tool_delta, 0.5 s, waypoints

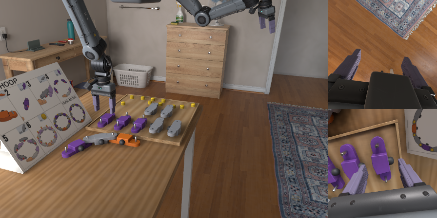R -253 490 1110, 0 100 0, -94 0 33, 68. L 590 183 1591, 31 94 16, 18 11 -98, 94. Base. Camera 561, 1 40 92, 100 -2 0

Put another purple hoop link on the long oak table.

R494502504500500495500 L500500500 B500500500
